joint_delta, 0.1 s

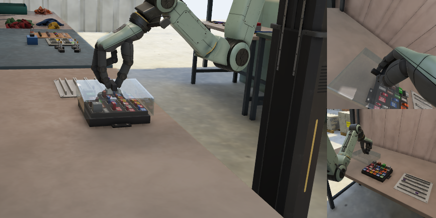R joints -15 11 116 -13 -90 17, 612 112 997, 4 0 -100, 99 -11 4, 7, tips 19 41 148, 30 68 150, 8 68 150, -13 51 68. Torso joints 725. Base. Camera 926 1188 1269, -38 -88 -29, -92 38 6

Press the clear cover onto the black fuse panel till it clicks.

R563472540543498443493t502524491i498487495m499489494r500500500 B500500500
